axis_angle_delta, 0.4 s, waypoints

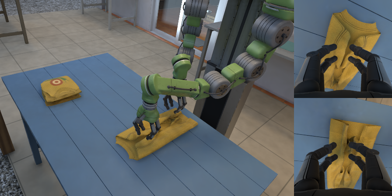R 316 -27 74, 0 5 -100, -17 98 5, 30, tips 18 -23 147, 18 23 147, -18 23 147, -18 -23 147. L 555 30 75, 1 0 -100, 31 -95 0, 31, tips 18 23 147, 18 -23 147, -18 -23 147, -18 23 147. Base. Camera 1064 535 775, -57 -58 -58, -76 64 10

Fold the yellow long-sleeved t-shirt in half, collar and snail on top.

right position: 8.2 -3.0 0.8; rotation: -0.10 -0.02 0.99 17.1; gripper: 3.0; thumb: 0.0 0.0 0.0; index: 0.0 0.0 0.0; middle: 0.0 0.0 0.0; ring: 0.0 0.0 0.0
left position: 2.5 3.1 0.5; rotation: 0.00 0.01 1.00 26.3; gripper: 3.1; thumb: 0.0 0.0 0.0; index: 0.0 0.0 0.0; middle: 0.0 0.0 0.0; ring: 0.0 0.0 0.0
base: 0.0 0.0 0.0
